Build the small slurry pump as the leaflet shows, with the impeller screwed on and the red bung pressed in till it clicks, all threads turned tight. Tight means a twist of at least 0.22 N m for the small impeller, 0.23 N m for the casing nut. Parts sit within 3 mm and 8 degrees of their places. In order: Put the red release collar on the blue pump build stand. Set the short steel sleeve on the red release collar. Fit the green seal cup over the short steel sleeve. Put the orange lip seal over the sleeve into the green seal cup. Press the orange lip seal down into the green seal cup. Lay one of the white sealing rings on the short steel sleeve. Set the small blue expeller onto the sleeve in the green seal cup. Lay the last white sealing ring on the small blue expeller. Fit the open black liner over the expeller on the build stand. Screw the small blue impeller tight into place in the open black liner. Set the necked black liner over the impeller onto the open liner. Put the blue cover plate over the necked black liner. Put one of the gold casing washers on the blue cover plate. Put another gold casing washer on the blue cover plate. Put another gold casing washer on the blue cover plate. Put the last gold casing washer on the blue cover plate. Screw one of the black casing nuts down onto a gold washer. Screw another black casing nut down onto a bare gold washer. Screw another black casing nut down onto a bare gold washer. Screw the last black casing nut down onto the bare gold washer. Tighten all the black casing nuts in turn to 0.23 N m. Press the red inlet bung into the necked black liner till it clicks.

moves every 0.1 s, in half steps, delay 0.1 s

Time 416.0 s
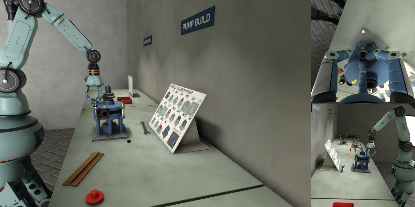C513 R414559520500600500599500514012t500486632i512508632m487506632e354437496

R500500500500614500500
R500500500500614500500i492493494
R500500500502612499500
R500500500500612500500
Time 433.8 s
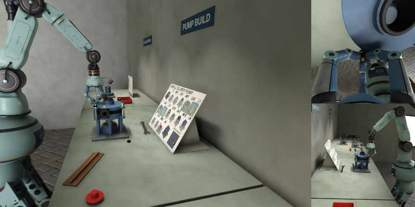C513 R414559520500600500452500412017t500483632i513509632m486508632e354437496

Rt500495500i506503500m495503500
Ri503501500m498501500
hold
hold
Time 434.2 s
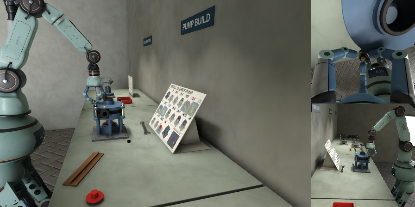C513 R414559520500600500452500412030t500477632i520512632m480511632e354437496

R500496500m501500500
R500490500
R500482500
R500474500
R506462495
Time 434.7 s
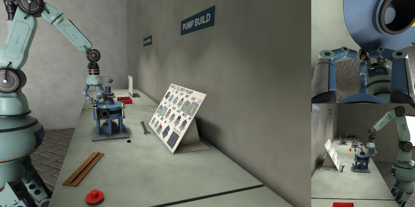C513 R414556520500600500452500412030t500477632i520512632m481511632e352436495

R516446486
R528442476
R538456469
R544474466500482500500
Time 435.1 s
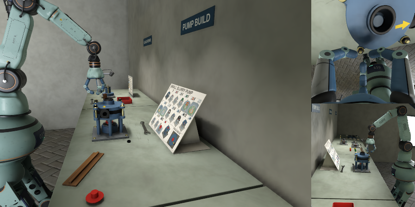C513 R418545516500600500452500412030t500477632i520512632m481511632e349435493

R541488470500446500500
R536496472500416500500
R534500473499406498500
R533502471499402498500
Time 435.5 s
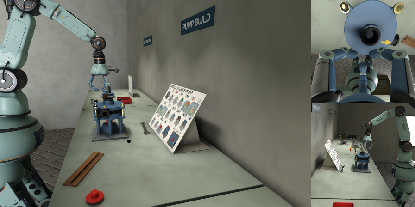C513 R426543510500600500486500401030t500477632i520512632m481511632e353436492

R533504471499402498500
R534506473499402498500
R532508474499404498500
R532510474497402499500
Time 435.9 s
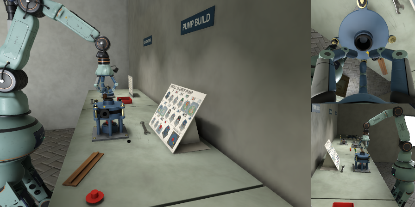C513 R434544503500600500564500423030t500477632i520512632m481511632e359439491

R535508475499404498500
R534510473500402500500
R532510474500402500500
R532510474499402498500
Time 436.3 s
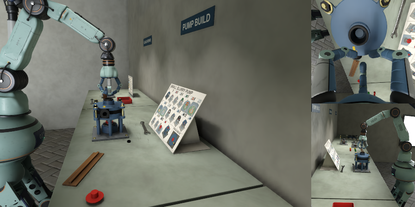C513 R441546497500600500599500487030t500477632i520512632m481511632e366442490

R532512474499404498500
R530514475499404498500
R530518475499402498500
R531518477497402499500
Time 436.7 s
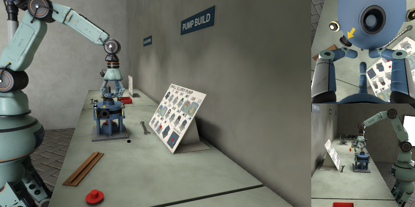C513 R448549492500600501583500557030t500477632i520512632m481511632e372445488

R531520477497402499500
R529524478499402498500
R526526479499404498500
R524526480499406498500
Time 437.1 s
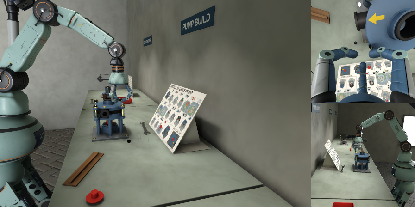C513 R455554486500600500522500597030t500477632i520512632m481511632e379450486

R524530480499412498500
R526538479500434500500
R529550478500468500500
R531566477
